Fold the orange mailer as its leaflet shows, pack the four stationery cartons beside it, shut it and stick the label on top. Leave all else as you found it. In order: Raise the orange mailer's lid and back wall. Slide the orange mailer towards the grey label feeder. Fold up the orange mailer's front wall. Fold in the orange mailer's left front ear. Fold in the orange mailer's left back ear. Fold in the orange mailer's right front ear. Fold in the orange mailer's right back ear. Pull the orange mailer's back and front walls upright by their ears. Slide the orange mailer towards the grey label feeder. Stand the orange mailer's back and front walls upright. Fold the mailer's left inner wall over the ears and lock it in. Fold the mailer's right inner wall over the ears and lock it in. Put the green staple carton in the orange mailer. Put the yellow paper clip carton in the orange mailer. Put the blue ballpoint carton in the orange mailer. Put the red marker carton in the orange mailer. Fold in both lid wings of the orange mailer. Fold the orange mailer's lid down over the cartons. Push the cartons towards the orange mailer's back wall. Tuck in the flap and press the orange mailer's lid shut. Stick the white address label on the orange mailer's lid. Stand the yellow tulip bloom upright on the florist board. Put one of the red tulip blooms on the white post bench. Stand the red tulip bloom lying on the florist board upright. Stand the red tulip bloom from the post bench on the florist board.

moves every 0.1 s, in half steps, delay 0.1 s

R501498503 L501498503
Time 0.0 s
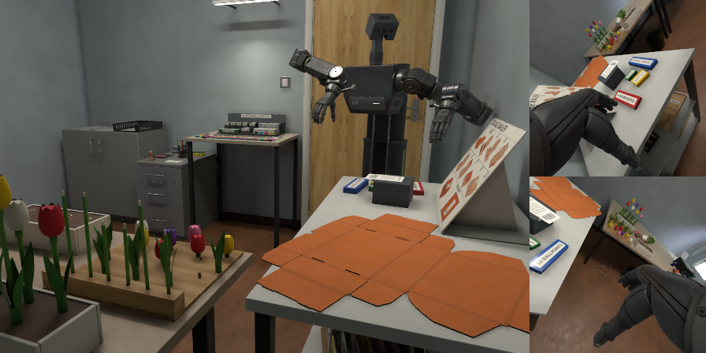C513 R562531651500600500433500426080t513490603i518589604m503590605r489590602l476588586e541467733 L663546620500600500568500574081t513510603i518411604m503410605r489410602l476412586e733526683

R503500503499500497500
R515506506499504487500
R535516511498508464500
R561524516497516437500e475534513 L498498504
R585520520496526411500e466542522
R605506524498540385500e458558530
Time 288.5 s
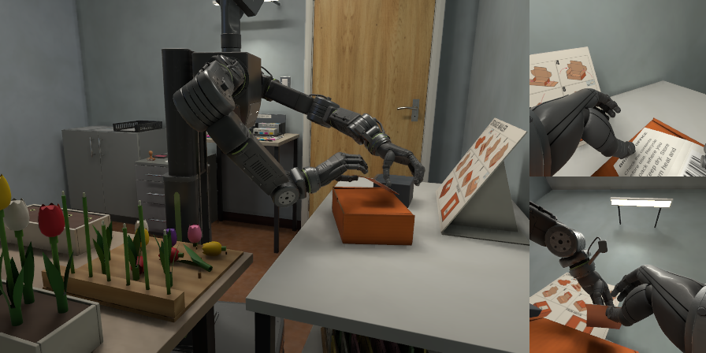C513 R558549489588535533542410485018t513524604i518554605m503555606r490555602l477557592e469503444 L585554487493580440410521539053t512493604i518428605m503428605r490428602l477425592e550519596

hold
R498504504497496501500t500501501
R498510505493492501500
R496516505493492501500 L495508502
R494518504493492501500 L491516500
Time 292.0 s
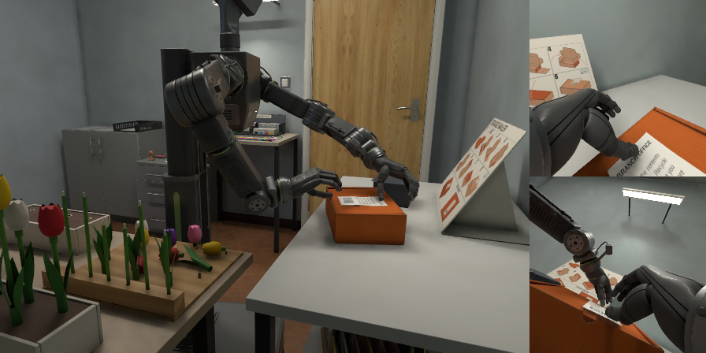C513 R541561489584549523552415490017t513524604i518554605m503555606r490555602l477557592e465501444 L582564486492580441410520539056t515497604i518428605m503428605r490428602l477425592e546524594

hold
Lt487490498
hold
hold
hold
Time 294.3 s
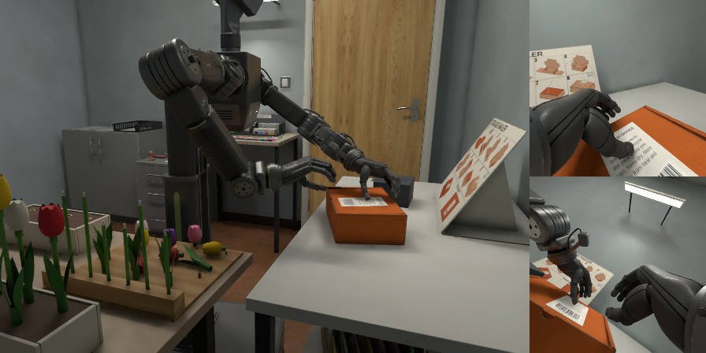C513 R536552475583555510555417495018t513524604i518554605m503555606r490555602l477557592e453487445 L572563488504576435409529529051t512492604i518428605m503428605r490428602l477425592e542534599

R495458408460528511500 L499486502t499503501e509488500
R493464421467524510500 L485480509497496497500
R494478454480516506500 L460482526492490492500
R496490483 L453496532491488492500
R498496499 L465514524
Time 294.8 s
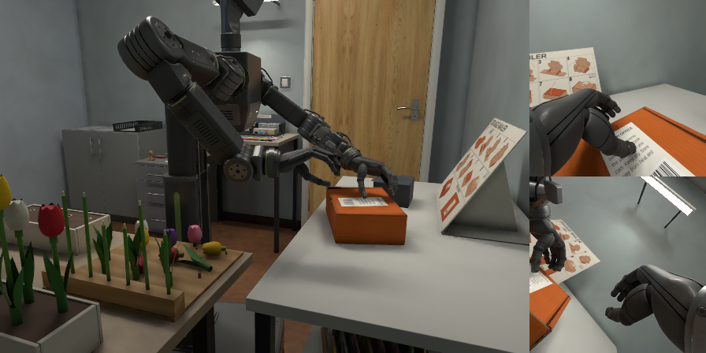C513 R535545456578560482561421505018t513524604i518554605m503555606r490555602l477557592e443478449 L570562489506575434409531526053t513494605i518428605m503428605r490428602l477425592e542535601

L484522511
Lt500499499
L497502501
L500486500e506490496
L485478494498496499500t497501500e501492487
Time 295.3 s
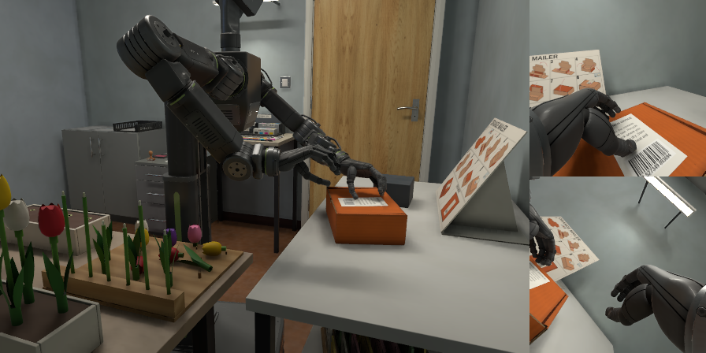C513 R535544456578560480562421505018t513524604i518554605m503555606r490555602l477557592e443478449 L566564492510572432409534522051t515492604i518428605m503428605r490428602l477425592e539540603

L455482482498494499500
L444498478498492499500t500500501
L459516484
L481522494
L495518502
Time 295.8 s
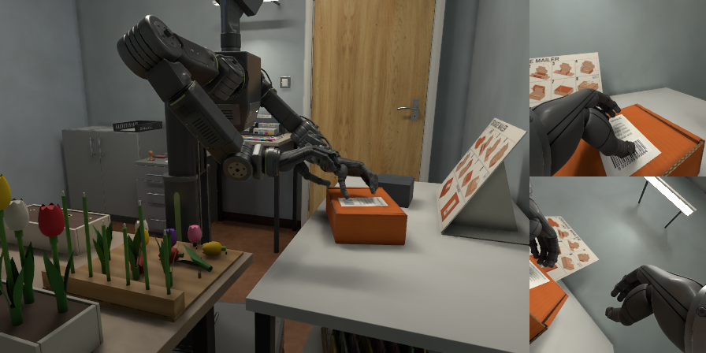C513 R535544456578560480562421505018t513524604i518554605m503555606r490555602l477557592e443478449 L559562488513572432408534518052t513493605i518428605m503428605r490428602l477425592e536541599

hold
Lt497502499
Lt496503499
Lt495504499
Lt495504500
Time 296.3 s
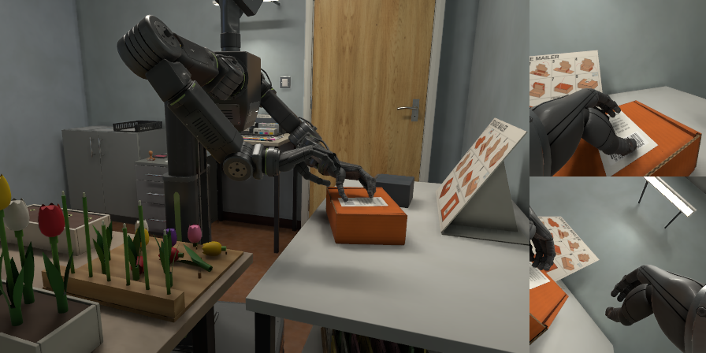C513 R535544456578560480562421505018t513524604i518554605m503555606r490555602l477557592e443478449 L558564489513572432408534518050t516491604i518428605m503428605r490428602l477425592e535542599

L502502501501500498500t494504500
Lt494505500
Lt493505500
R497498503 Lt492505500
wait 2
Lt491505499
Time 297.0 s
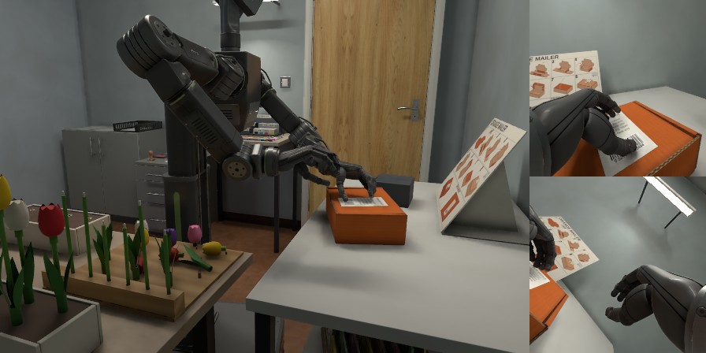C513 R535544456578560480562421505018t513524604i518554605m503555606r490555602l477557592e443478449 L558564488513572432408534518051t515492605i518428605m503428605r490428602l477425592e535542599

Lt491506499
hold
R500498504 Lt490506499
R508500517502496505500 L499498502
R518500530505492513500 L500486504t490507499
R523502541507490518500 L500460511t490507499e519486506
R525502544509492519500 L499440526503502499500e538466517
R524502545509492519500 L506446560512502499500t502499500e557454540
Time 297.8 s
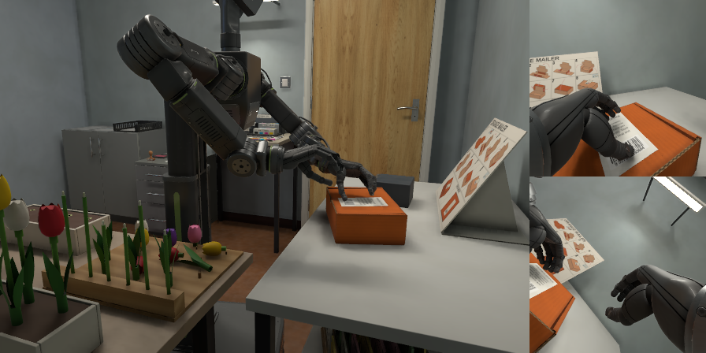C513 R537545460574565484566425505018t513524604i518554605m503555606r490555602l477557592e443478449 L558561489513572432408534518056t506497604i518428605m503428605r490428602l477425592e536541599

R524500545509490519500 L516468592522502499500t507496500e561454566
R524502545509490519500 L524488613530502500500t507495500e555460583
R524502545509490519500 L527494621534504502500t505497500e546460590
R525502544509490519500 L528494624536504503500e538458591
R525502544508490521500 L528494626537504501500e532456591
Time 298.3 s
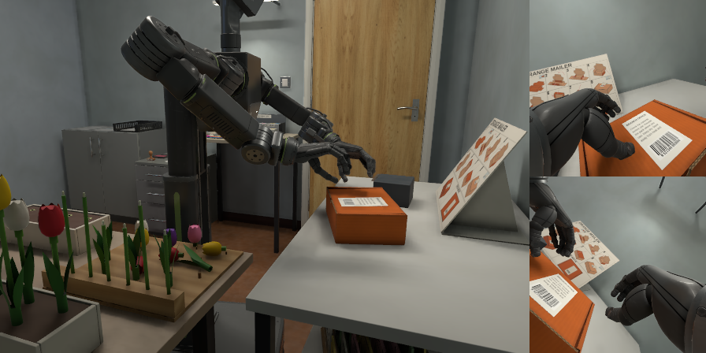C513 R543546470564576494576436505018t513524604i518554605m503555606r490555602l477557592e445479448 L562555508512582444408531525053t512494604i518428605m503428605r490428602l477425592e548532613

R525502544508490521500 L528496626537504501500e527456588
R526504546509490519500 L527496623537502501500e522454588
R526504546509490519500 L528496624537502501500e516452588
R526504544509490519500 L528494624537502501500e517434586
R525502544509490519500 L527496623534504502500e518408584
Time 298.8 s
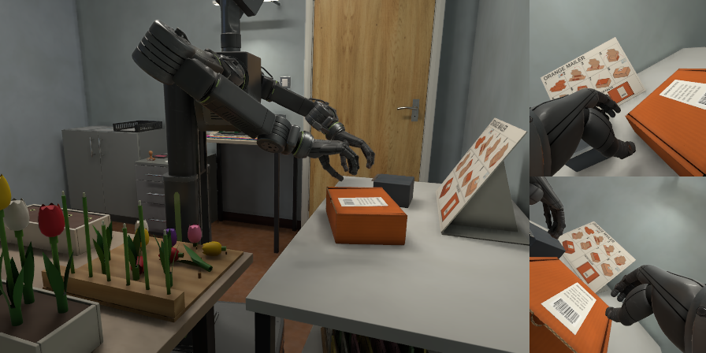C513 R548548478553585503584447507018t513524604i518554605m503555606r490555602l477557592e451481446 L568555532511593465409523533052t513493604i518428605m503428605r490428602l477425592e553523633

R525502544509492519500 L527496623534504502500e515386579
R525502544509492519500 L528496626537502501500e509376574
R525504544509492519500 L528496626537502501500e498384569
R525504544509490519500 L528496626537502501500
R524504545507490518500 L528496624536502503500
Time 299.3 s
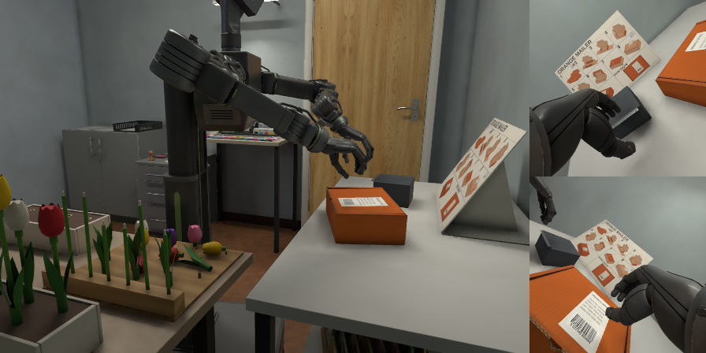C513 R554549489538592513592461510018t513524604i518554605m503555606r490555602l477557592e459486444 L574554563510599493410513541052t513493604i518428605m503428605r490428602l477425592e555501651

R526504546507490518500 L528496624536502503500
R523504543507492518500 L526496619534502502500e468466562
R515502531507494514500 L517498582523502502500e478474540
L507498543
hold
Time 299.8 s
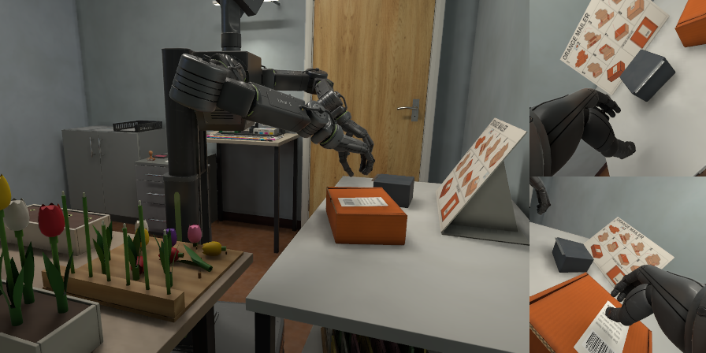C513 R559550497525595520595472514018t513524604i518554605m503555606r490555602l477557592e467496444 L580554587509598515410502544052t513493604i518428605m503428605r490428602l477425592e549491665

R497500501
hold
hold
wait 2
L498500499
hold
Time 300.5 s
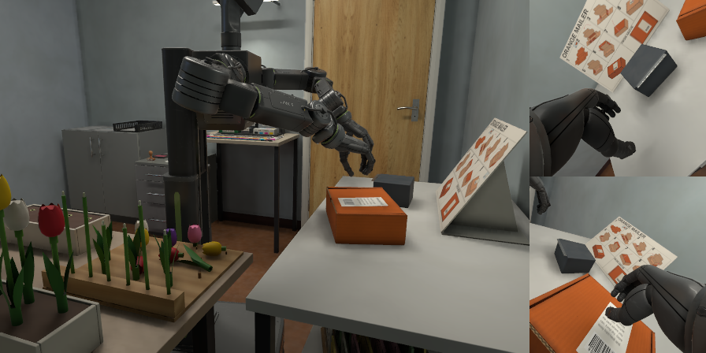C513 R559550498523595521595474515018t513524604i518554605m503555606r490555602l477557592e468496444 L581554590509598518410500544052t513493604i518428605m503428605r490428602l477425592e549490666

hold
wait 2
B500500497
B499501491
B499502484
B498502478
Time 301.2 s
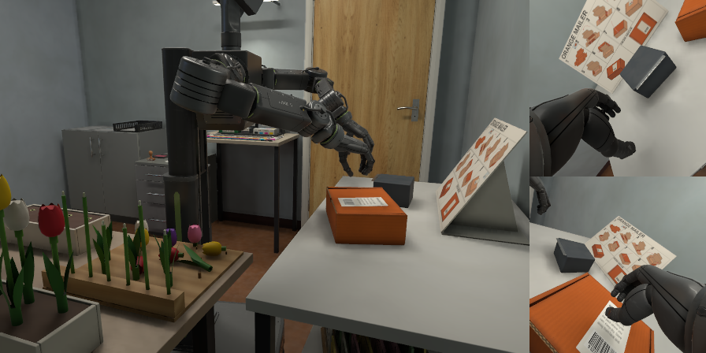C513 R558551497523595521596474513018t513524604i518554605m503555606r490555602l477557592e466496444 L581554589509598518411500545052t513493604i518428605m503428605r490428602l477425592e550490665

B498502472
B497503466
B497504460
B496504454
B496504449
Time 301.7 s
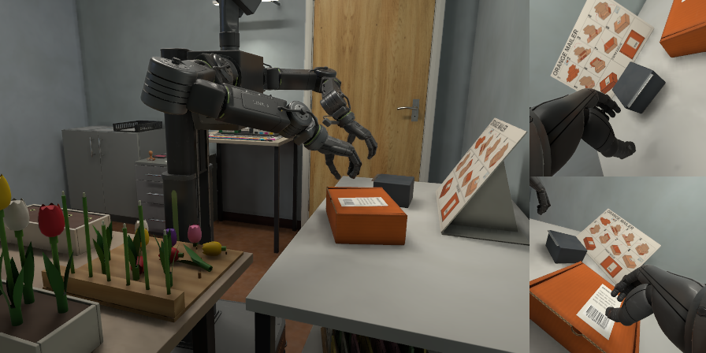C513 R548551488525595518597474502018t513524604i518554605m503555606r490555602l477557592e450496446 L580554576511598517417500555052t513493604i518428605m503428605r490428602l477425592e559490655

B496505444
B496506439
B495506435
B494506431
B494506428
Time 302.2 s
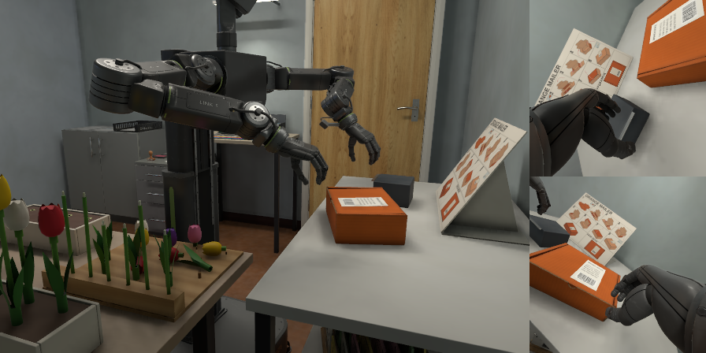C513 R525551474528595512595474481018t513524604i518554605m503555606r490555602l477557592e419496454 L576554552515598514431500572052t513493604i518428605m503428605r490428602l477425592e572490635

B495507425
B495507422
B494507420
L501500503 B493507418
B494508417
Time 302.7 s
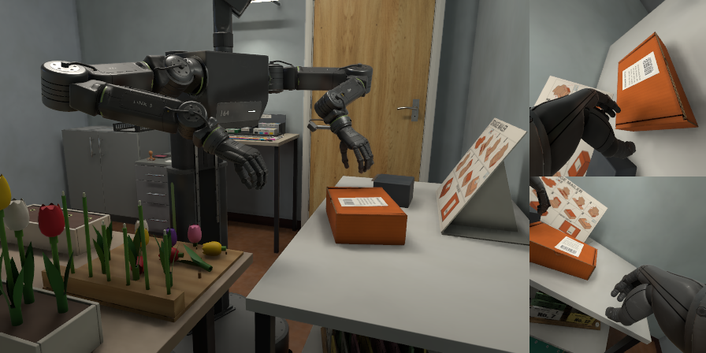C513 R490551463531595503585474454018t513524604i518554605m503555606r490555602l477557592e384496475 L562554524518598509455500589052t513493604i518428605m503428605r490428602l477425592e582490603

B494508417
B494508417
B494507417
B494507418
B494507419
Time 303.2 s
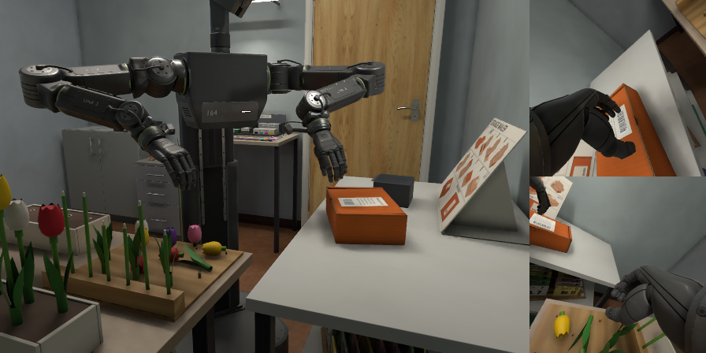C513 R451550464530595493566474430018t513524604i518554605m503555606r490555602l477557592e354496509 L538554499520598503486500599052t513493604i518428605m503428605r490428602l477425592e582490568

B494508421
B494507424
B494507427
B495506430
B495506434
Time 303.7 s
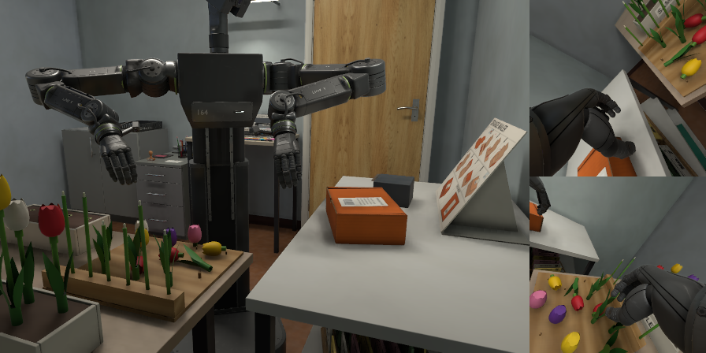C513 R416550477527595485542474413018t513524604i518554605m503555606r490555602l477557592e337496548 L510554483520598497516500599052t513493604i518428605m503428605r490428602l477425592e573490536

B495505438
B495505442
B496505447
B496505452
B497504458
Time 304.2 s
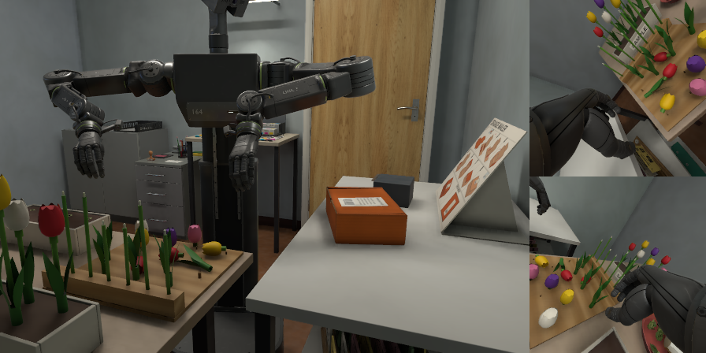C513 R392550493523595479521474406018t513524604i518554605m503555606r490555602l477557592e332496581 L485554478519598492538500592052t513493604i518428605m503428605r490428602l477425592e558490514

B497503464
B498502470
B498502475
B499502482
B499501489
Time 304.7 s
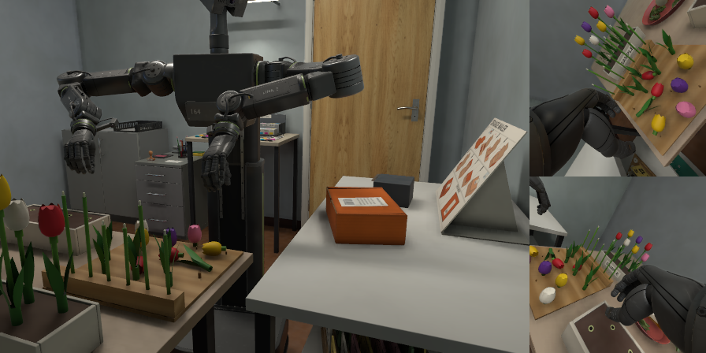C513 R381550504520595476508474404018t513524604i518554605m503555606r490555602l477557592e332496599 L471554477518598490550500587052t513493604i518428605m503428605r490428602l477425592e548490504

B500500495
hold
hold
hold
hold
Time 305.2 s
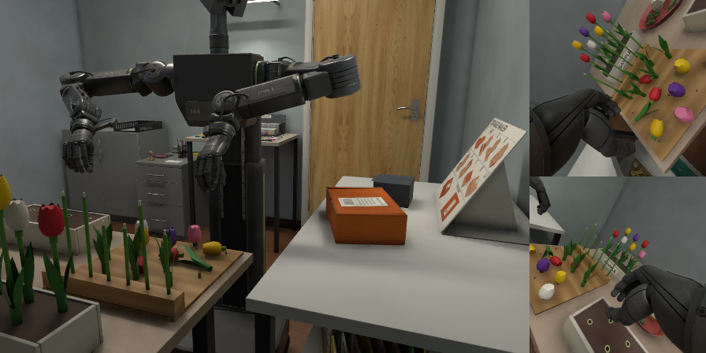C513 R379551506519595476506474404018t513524604i518554605m503555606r490555602l477557592e333496602 L468554477518598489552500585052t513493604i518428605m503428605r490428602l477425592e546490502

B500498503
B501491514
B503479532
B504468548
B505462557
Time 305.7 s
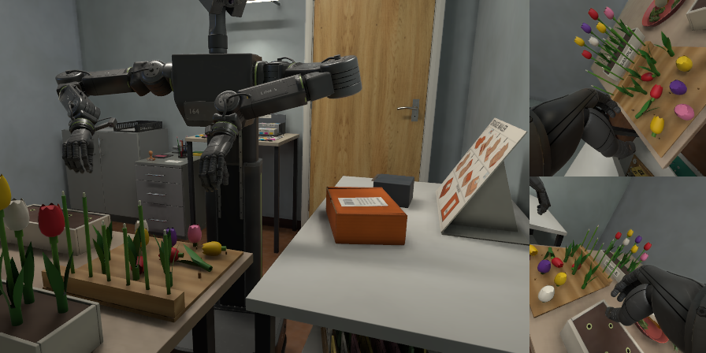C513 R380550504520595476509474404018t513524604i518554605m503555606r490555602l477557592e328496596 L470554477518598490549500587052t513493604i518428605m503428605r490428602l477425592e547490506

B506461559
B506464555
B504471545
B503481530
hold
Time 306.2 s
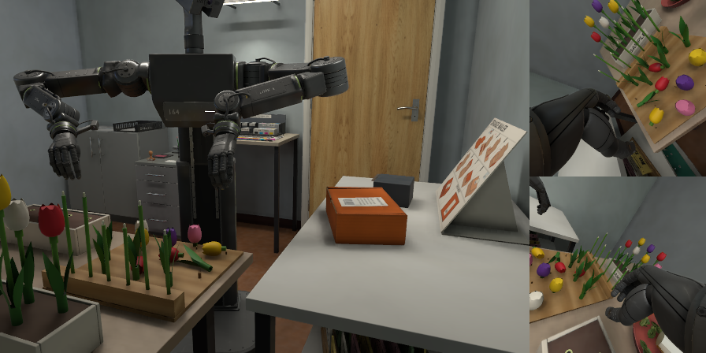C513 R380551487525595481530474408018t513524604i518554605m503555606r490555602l477557592e312496569 L474554482520598494529500596052t513493604i518428605m503428605r490428602l477425592e544491526

hold
hold
hold
hold
hold
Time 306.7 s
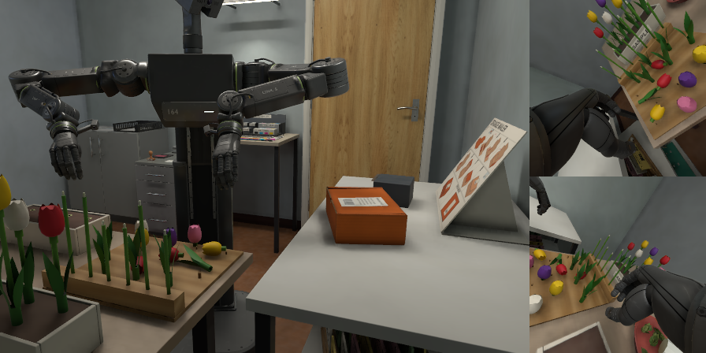C513 R382550486525595482532474409018t513524604i518554605m503555606r490555602l477557592e311496566 L476554482520598494527500596052t513493604i518428605m503428605r490428602l477425592e544490528

hold
hold
hold
hold
hold
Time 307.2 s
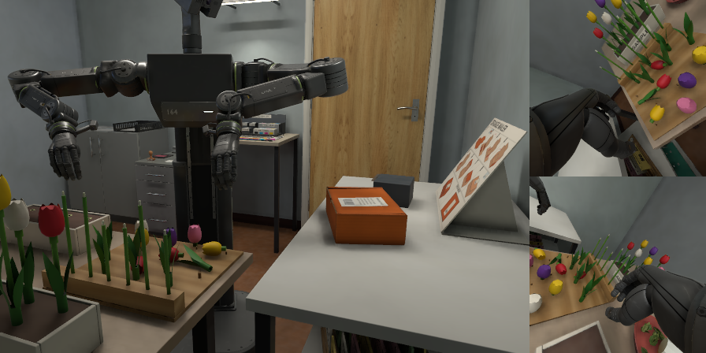C513 R382550486525595482532474409018t513524604i518554605m503555606r490555602l477557592e311496566 L476554482520598494527500596052t513493604i518428605m503428605r490428602l477425592e544490528

Re500508500 Le502506501
R501498503e499514502 L501498503e502510501
R501496503e498518504 L501496503e503514503
Re498522504 Le503514503
Re498526504 Le503516503
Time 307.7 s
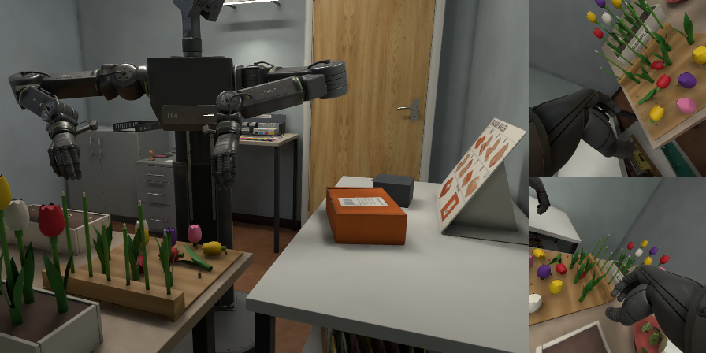C513 R382550486525595482532474409018t513524604i518554605m503555606r490555602l477557592e311498567 L475554482520598495527500596052t513493604i518428605m503428605r490428602l477425592e544492528

Re498530504 Le503520503
Re498532504 Le502522505
Re498534504 Le502524505
Re498536504 Le502524505
Re498538504 Le502524505
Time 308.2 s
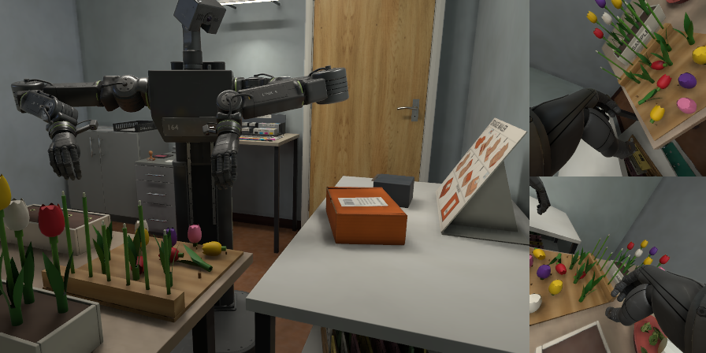C513 R382550486525595482532474409018t513524604i518554605m503555606r490555602l477557592e310504568 L475554482520598494527500596052t513493604i518428605m503428605r490428602l477425592e545496529

Re499540502 Le502526505
Re499542502 Le500526504
Re500544500 Le500526504
Re500546500 Le500526504
R501500503e501546498 L502500501e500524504
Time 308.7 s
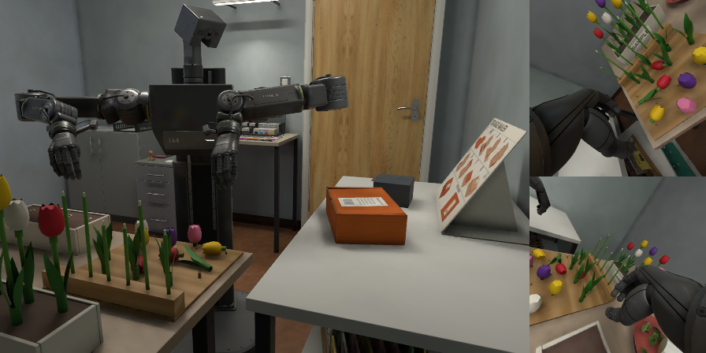C513 R382550486525595482532474409018t513524604i518554605m503555606r490555602l477557592e310512569 L475554482520598494527500596052t513493604i518428605m503428605r490428602l477425592e546502530

Re502542496 Le498522504
Re500536496 Le498518504
Re500528496 Le499514502
R502500501 L501500503
Re500514496 Le498508499
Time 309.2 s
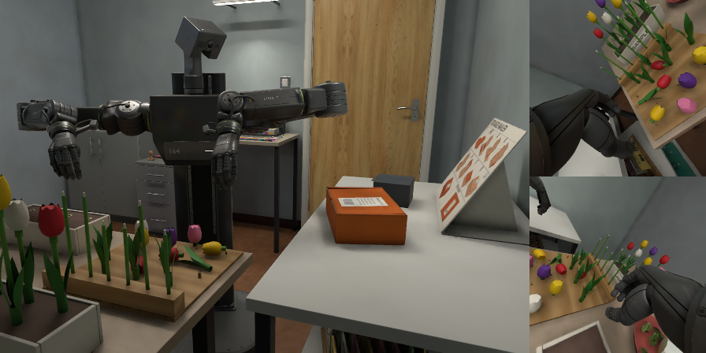C513 R382550486525595482532474409018t513524604i518554605m503555606r490555602l477557592e310521569 L476554482520598494527500596052t513493604i518428605m503428605r490428602l477425592e546506531

hold
hold
hold
L492522494498494490500t500497500i500502500m500502500r500502500l500501500e475490478
L483544484495488481500t500496500m500501500r500503500l500504500e444474458
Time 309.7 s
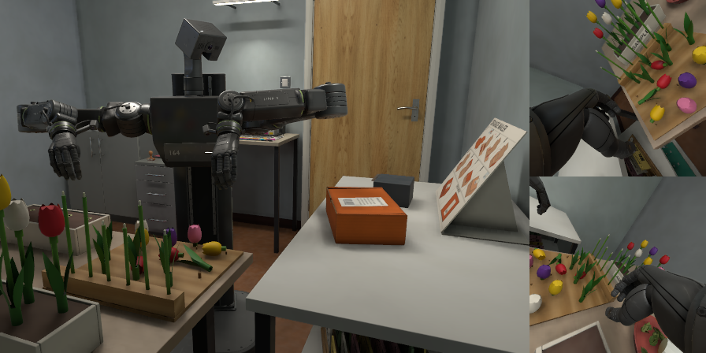C513 R382550486525595482532474409018t513524604i518554605m503555606r490555602l477557592e310522569 L476554482520598494526500596052t513493604i518428605m503428605r490428602l477425592e545507532

L477558479494484473500t500490500i500505500m500502500l500504500e421462446
L476560476493484471500t500498500i500502500m500501500r500501500l500501499e403450446
L477560477493484471500t500501500m500502500l499499499e391448450
L479560478493484471500l499497499e380452454
L479560478493482471500l499497499e373466457
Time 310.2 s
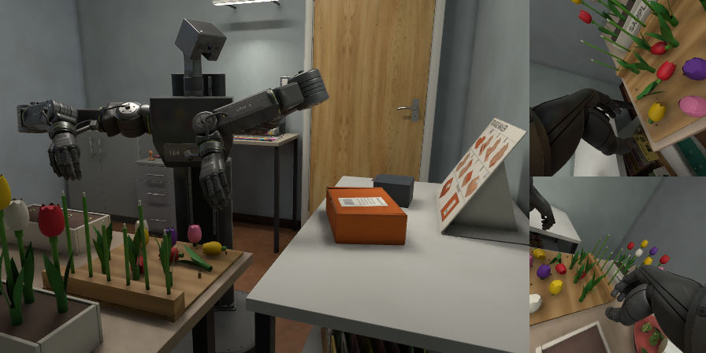C513 R382551486525595482532474409018t513524604i518554605m503555606r490555602l477557592e310522568 L471567477540591495515499599045t513489604i518432605m504431605r490431602l478432594e529499521

L480560476491482470500l499497499e366480461
L478560475491484470500l499497499e366494467
L479556478492486473500l499497499e371504476
L486538487495490482500l499497499e412510485
L493518495l499497499e457508494
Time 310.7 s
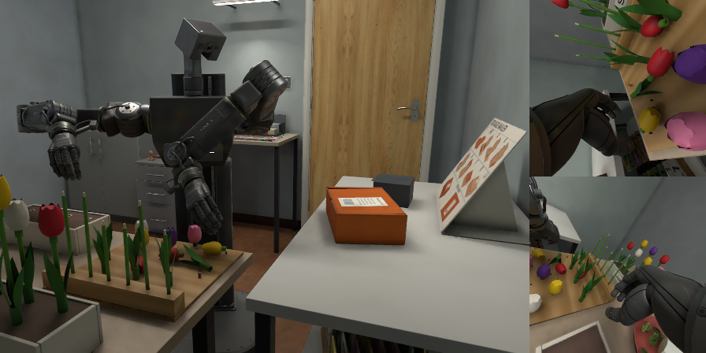C513 R381551486525595482532474409018t513524604i518554605m503555606r490555602l477557592e310522568 L467580471560580497502502600046t513490604i518432605m504431605r490431602l477432594e500495513

R503498503
Ll500497499
hold
L501502503
L504512502501502503500l499497499
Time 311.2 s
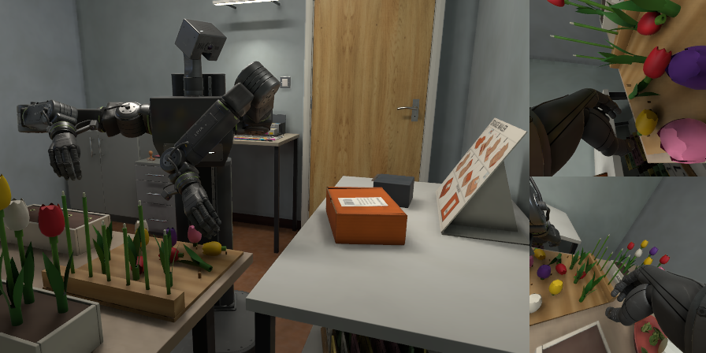C513 R382550486525595482532474409018t513524604i518554605m503555606r490555602l477557592e310522569 L467581471561579497501503600046t513490604i518432605m504431605r490431602l478433594e494496512

L508526501502502505500l499497499
L510532502502502505500l499497499
L510534502502502505500l499497499
L505530502l499497499
L504526502l499497499
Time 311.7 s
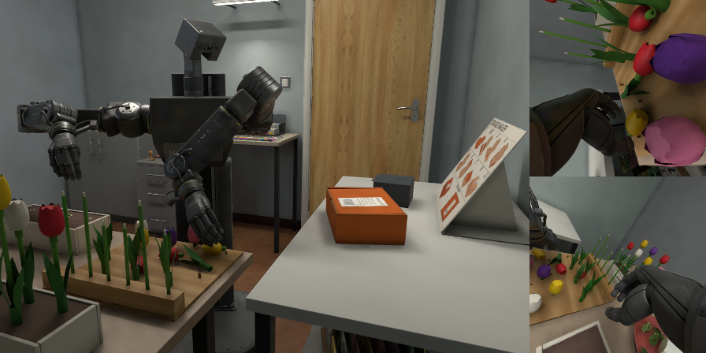C513 R382551486525595482532474409018t513524604i518554605m503555606r490555602l477557592e310522569 L468587471559581497502502600046t513490604i518432605m504431605r490431602l478433594e496499511

L503524503l499497499
L501522503l499497499
L502518501l499497499
L502516501l499497499
Ll500496499
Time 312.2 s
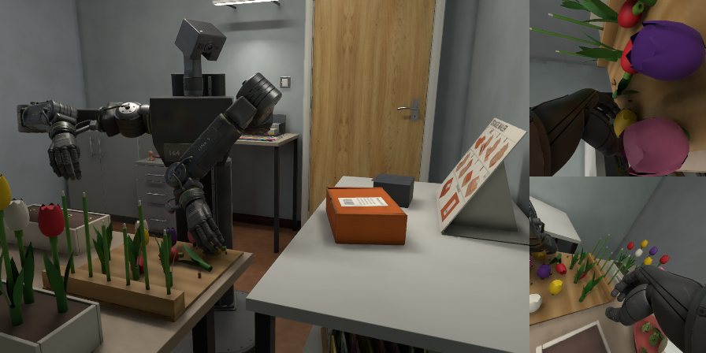C513 R381551486525595482532474409018t513524604i518554605m503555606r490555602l477557592e310522569 L468592471559581497503502600046t513490604i518432605m504431605r490431602l477433594e496503510

L501504503
Le491496500
Ll499497499
hold
hold
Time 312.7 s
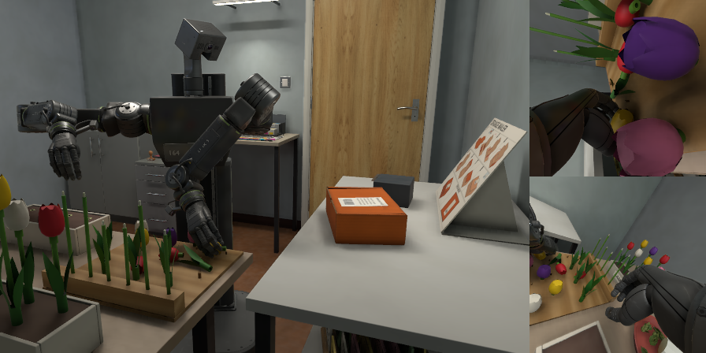C513 R381551486525595482532474409018t513524604i518554605m503555606r490555602l477557592e310522569 L468593471559581497503502600046t513490604i518432605m504431605r490431602l478431593e495503510

Lt500497500i500503500m500503500r500503500l499496498
Lt500494500i500505500m500505500r500505500l499501498
Lm500505500r500505500l499505498
Lt500496500i500505500m500505500r500505500
Lt500497500i500504500m500505500r500505500l500501499
Lt500497500l500502500
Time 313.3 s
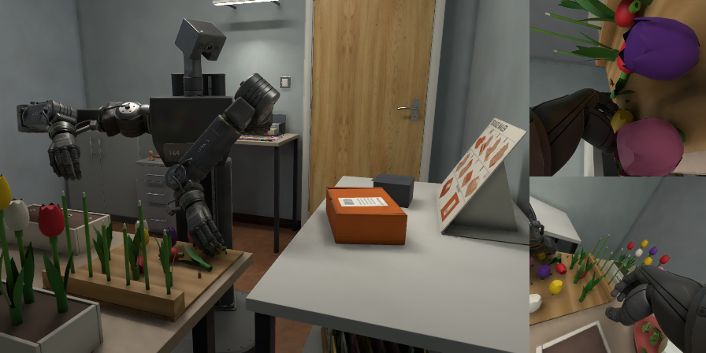C513 R381551486525595482532474409018t513524604i518554605m503555606r490555602l477557592e310522569 L468593471559581497503502600035t513484604i517437605m504437605r490436602l477436592e494503510

Lt500498500i500501500m499500500r500505500l500505500
Lt500494500i500502500m500500499
Lt500494499
Lt500496500i500503500m500502500r500502500l500503500
Li500504499r500502500
